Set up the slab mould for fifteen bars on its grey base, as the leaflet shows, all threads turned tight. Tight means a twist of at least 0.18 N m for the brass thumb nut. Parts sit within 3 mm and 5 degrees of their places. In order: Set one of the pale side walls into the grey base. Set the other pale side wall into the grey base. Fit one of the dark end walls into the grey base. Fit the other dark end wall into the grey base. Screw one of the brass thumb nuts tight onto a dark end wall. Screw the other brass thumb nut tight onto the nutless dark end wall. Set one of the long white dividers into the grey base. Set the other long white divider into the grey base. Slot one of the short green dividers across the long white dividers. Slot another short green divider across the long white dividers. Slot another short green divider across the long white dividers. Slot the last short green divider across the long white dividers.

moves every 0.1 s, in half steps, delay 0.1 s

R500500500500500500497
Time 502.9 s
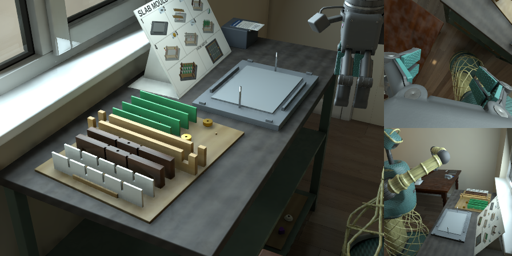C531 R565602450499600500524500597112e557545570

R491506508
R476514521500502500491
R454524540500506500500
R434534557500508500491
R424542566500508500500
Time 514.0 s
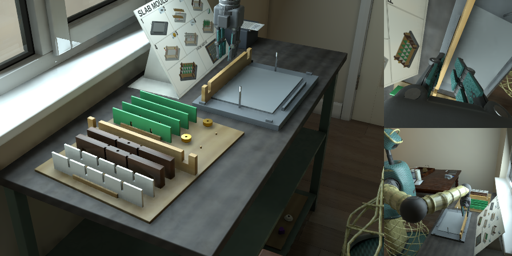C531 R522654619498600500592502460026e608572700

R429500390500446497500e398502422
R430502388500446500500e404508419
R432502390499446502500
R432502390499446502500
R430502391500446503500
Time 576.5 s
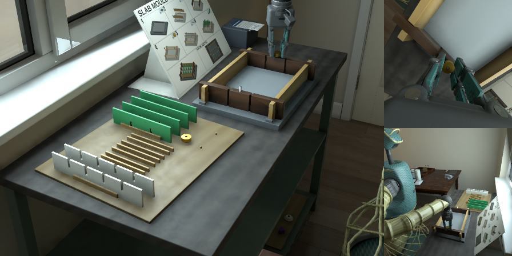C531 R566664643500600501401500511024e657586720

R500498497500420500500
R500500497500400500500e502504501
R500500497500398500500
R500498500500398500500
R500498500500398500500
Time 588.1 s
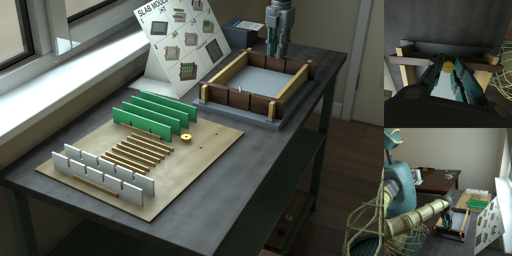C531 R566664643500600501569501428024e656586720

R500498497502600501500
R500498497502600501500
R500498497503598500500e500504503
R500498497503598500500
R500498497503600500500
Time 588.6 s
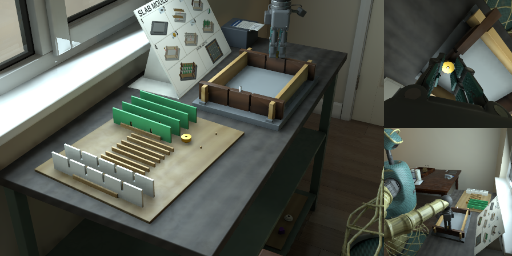C531 R566664643501600501483501402024e656586720

R500498497503600500500
R500498497503600500500
R500498497503600500500e499506502
R500498497503600500500
R500498497502600501500
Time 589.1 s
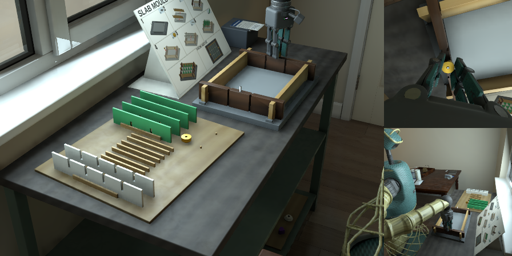C531 R566664643501600501410501457024e656586720

R500498497500592500500
R500498497500474500500
hold
hold
hold
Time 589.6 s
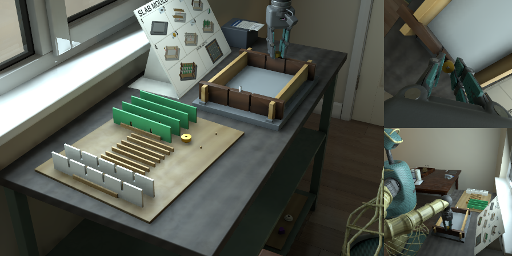C531 R566664643500600501401501490025e656586720

hold
R500500497500496500516
hold
hold
R500498500
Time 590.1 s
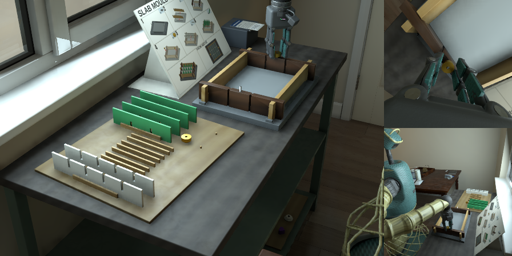C531 R566664643500600501402501482041e656586720

R500492500
R500472500
R497454492500498500500
R481446470500492500500e467484492
R461454445501486498500
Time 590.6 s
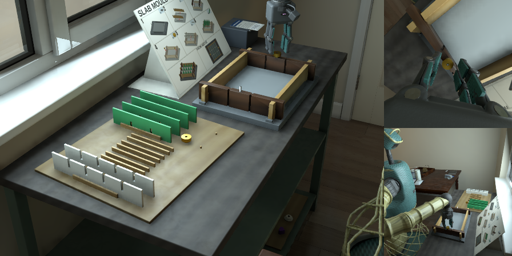C531 R566658642500600501402500481041e656584720

R441476422500480500500
R430494404500476500500
R429502398500474500500e366480452
R428502397500472500500e370486445
R429504398497472500500e380490440
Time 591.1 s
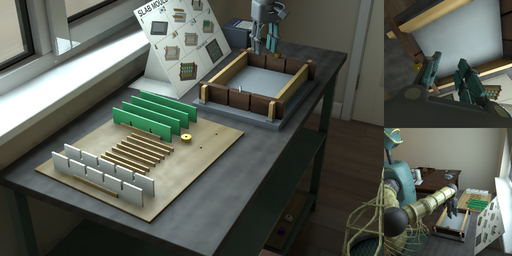C531 R552652624501600502406501465041e627577711

R428502400499474502500e387492435
R428502400499474502500e389492427
R427502399499474502500e396496425
R427502399499474502500e401498419
R428504400499474502500e408502417
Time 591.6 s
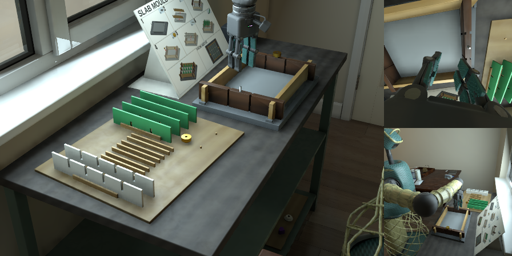C531 R533653596501600502419502442041e595574692

R428502400499476502500e415504415
R427502399499478502500e419506410
R427502399499478502500e424508407
R428504400499478502500e430510404
R430506404497480503500e438510406
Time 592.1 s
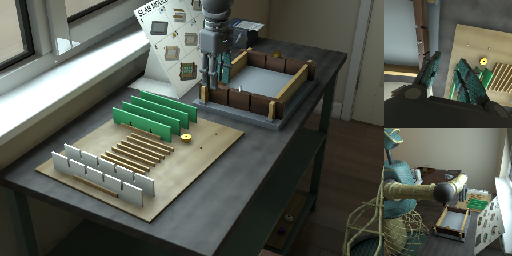C531 R511653565501600501436502423041e571575666

R433512410499484504500e446516410
R441526422500488503500
R453538438499490502500
R469536462
R485528481
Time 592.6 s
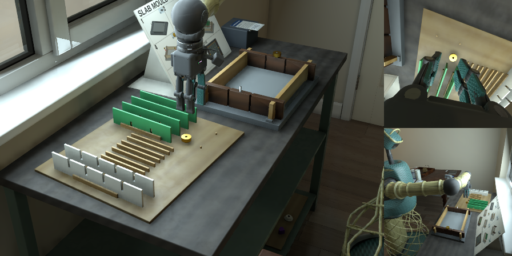C531 R495658543501600501447501415041e556580642

R494514495
hold
hold
hold
hold
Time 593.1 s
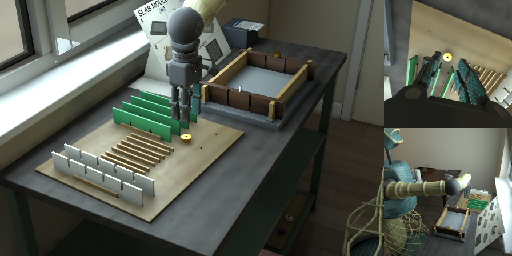C531 R492663539500600500448500415041e555582640

R500502500
R499502502
hold
hold
hold
R503514500
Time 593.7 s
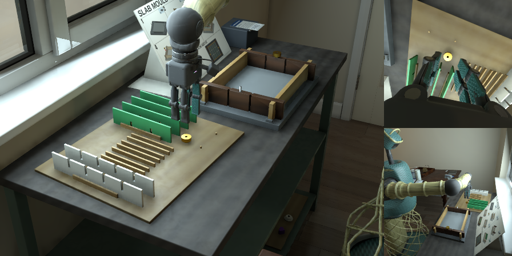C531 R492663539500600500448500415041e555582640

R503530500502502501500
R501544498
R501552498
R502554501
R499548502
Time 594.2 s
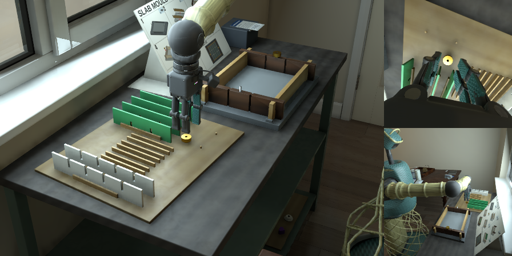C531 R492672539499600501447501415041e554587639

R500536500e498524499
R501524498e498522499
R500510500
hold
hold
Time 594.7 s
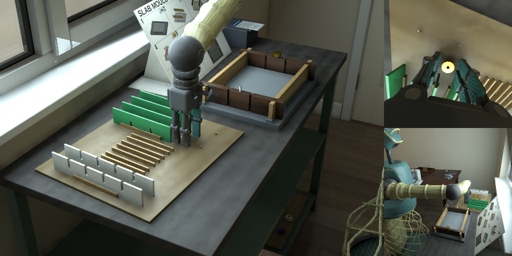C531 R492681540499600501447500415041e554592638

R501500498500500500478
hold
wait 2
R500500500
hold
R500500500500500500490
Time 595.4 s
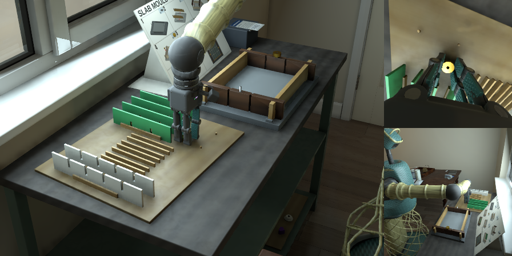C531 R492681539499600501447500415025e554592638

hold
hold
hold
hold
R500476500
R500450500
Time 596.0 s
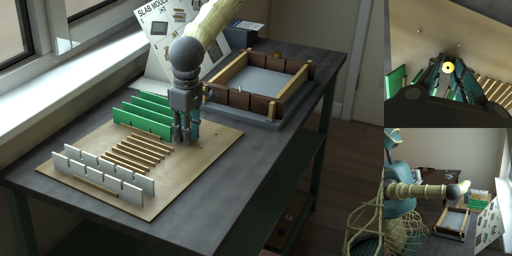C531 R492680540499600501447500415025e554592638

R500418500
R503400503500492500500
R514406512500462500500
R523428520500430500500e518474534
R526456528500416500500
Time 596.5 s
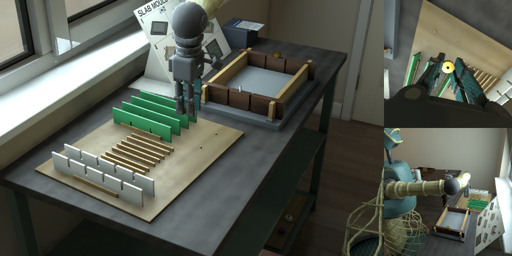C531 R494658541498600501465500406025e556580642

R526480528500412497500
R526492528500412497500
R527496527500412500500
R526498528500412500500
R526500528500412500500e518510534
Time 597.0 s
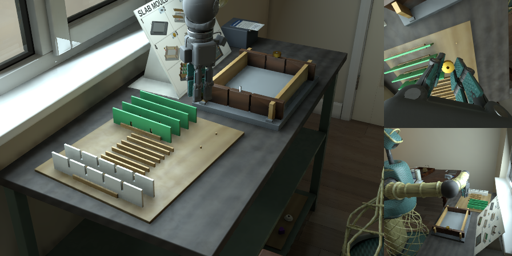C531 R501653548499600500539500408025e561579652

R526500528500412500500e518514534
R527500527500412500500e518510531
R527500527501412498500e519506533
R527500527501412498500e518508529
R527498527500412500500
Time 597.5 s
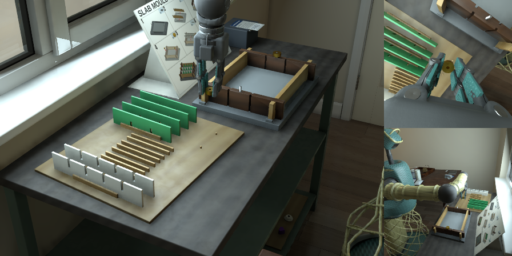C531 R508653556499600500595501468025e566581661

R527498529500412500500
R527498529500412500500
R529500528501412498500e520506528
R529500528501412498500e522508530
R529500531500412500500e525508532
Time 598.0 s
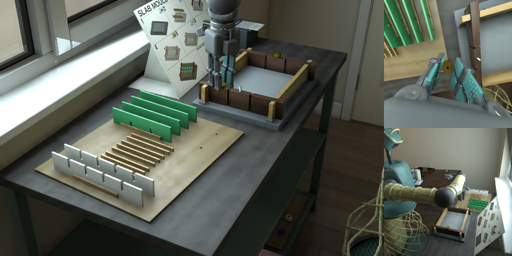C531 R517653565500600500582500557025e572582670

R530498532500412500500e528506535
R534500535500412500500e529502533
R535500536500410500500e532506536
R534500535500412500500
R533504532501420498500
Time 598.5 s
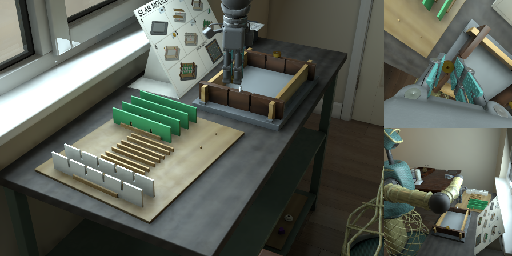C531 R526653574500600500512500599025e580584680

R529506528501430498500
R518516519500452500500
R511524509500474500500
R503516503
hold
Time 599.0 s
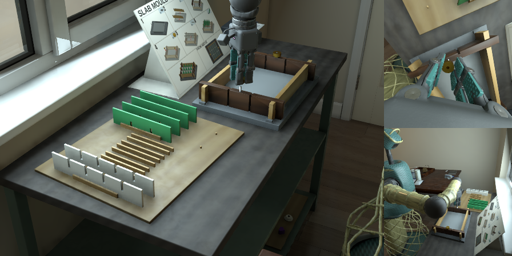C531 R531657580500600500466500594025e586585686

hold
hold
R500502500
R498504499
R498508499e497514497
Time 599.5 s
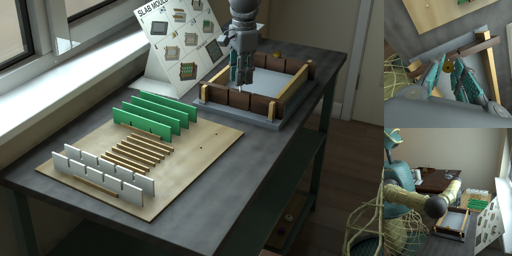C531 R531658580500600500466500594025e586586686

R498510499e497514497
R500510500
R500510500
R501510498
R501510498
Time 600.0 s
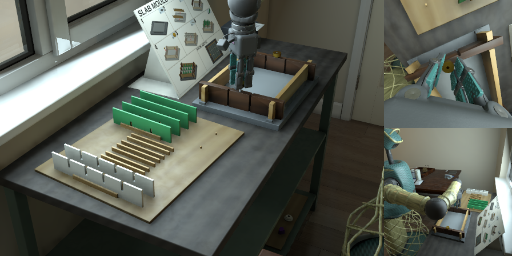C531 R531660580500600500466500594025e586588686

R500512500
R500512500
R500510500
R500500500
hold
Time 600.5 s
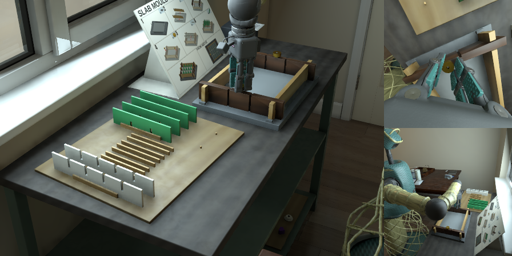C531 R531663580500600500466500594025e586589686

hold
hold
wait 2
R500500500500542500500
R500500500501584498500e498500499
R501500498501598498500
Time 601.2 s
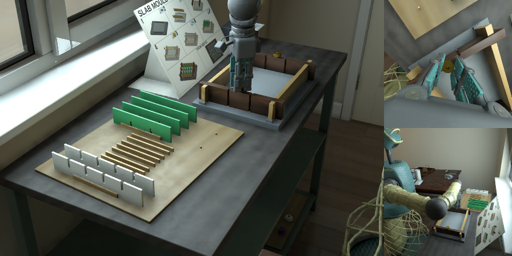C531 R531663580500600500487500599025e586588686

R501500498500600500500e498502496
R501500498501600498500
R501500498501600498500e498502499
R501500498503600500500
R501500498503600500500e497504497
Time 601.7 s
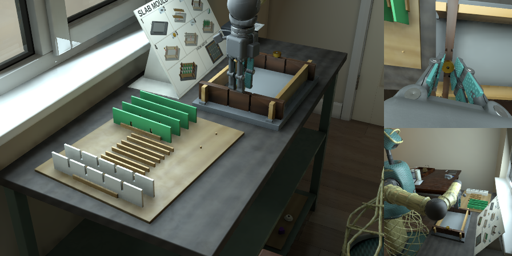C531 R531663580500600500574500568025e586589686

R500500497501600498500
R500500497500600500500e498504499
R500500497500600500500
R500500497500600500500e500502500
R500500497500600500500
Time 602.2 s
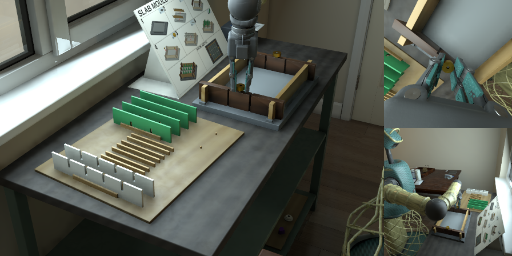C531 R531663580500600500598500479025e586589686

R500500497500600500500e500504500
R500500497500600500500
R498500499500600500500e500504500
R498500499500600500500
R498500499500600500500e500504500
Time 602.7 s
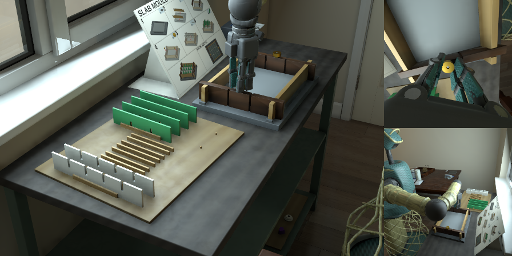C531 R531663580500600500540500408025e586589686

R497500497500600500500
R498500499500600500500e500506500
R498500499500600500500
R498500499500600500500
R498500499500600500500e498502499
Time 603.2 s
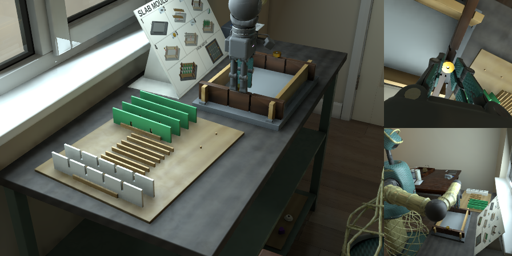C531 R531663580500600500448500415025e586590686

R498500499500600500500
R498500499500600500500e498502499
R498500499501600498500
R498500499501600498500e497508497
R498500499500560500510
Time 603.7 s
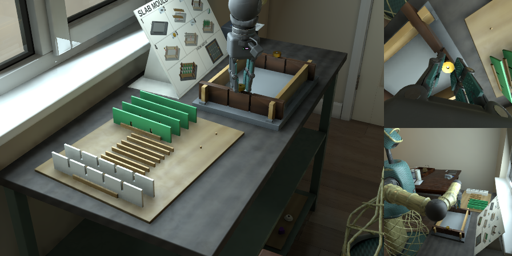C531 R531663580500600500400500493025e586590686

R500500500500480500509
R500500500500420500500
R498500499500400500500e500498500
R498498499500398500500
R500500500500398500500
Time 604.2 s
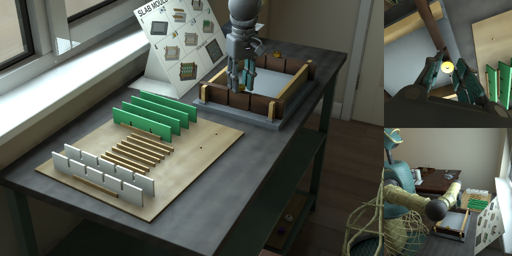C531 R531663580499600500407500462034e586590686

R500500500500398500500e500502500
R501502498500398500500
R500502500498398499500
R500500500500398500500e500498500
R501498498500398500500
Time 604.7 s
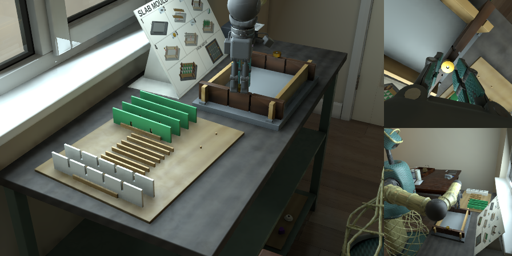C531 R531663580500600500489500401034e586590686

R501500498500398500500e502502504
R500500500500398500500
R500500500500398500500e500500500
R500500500498398499500
R500498500498398499500
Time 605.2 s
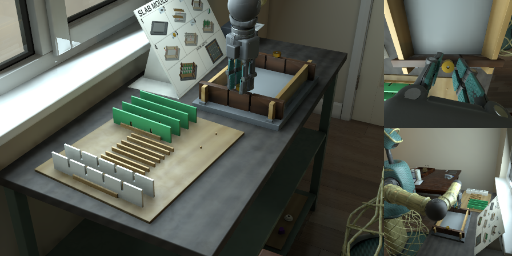C531 R531663580500600500576500435034e586590686

R500498500499398502500e502500501
R501500498499398502500
R500502500500398500500
R500500500500398500500e498500499
R501500498500398500500
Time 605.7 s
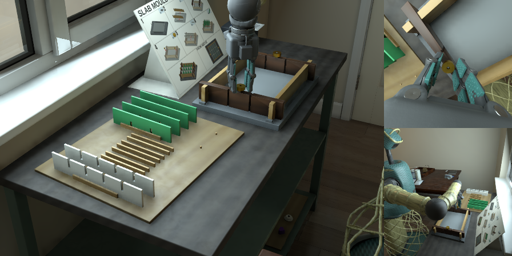C531 R531663580500600500596500527034e586589686

R501500498500398500500e498502499
R498500499500398500500
R498500499500398500500
R500498500500398500500e500500500
R501498498500398500496
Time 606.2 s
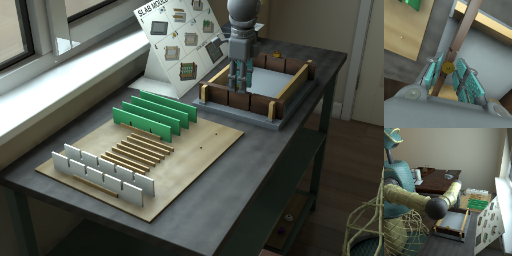C531 R531663580500600501532499595034e585588685

R500500500498398499500
R500500500498402499500e502500501
R500500500500434500500
R500498500500474500500
hold
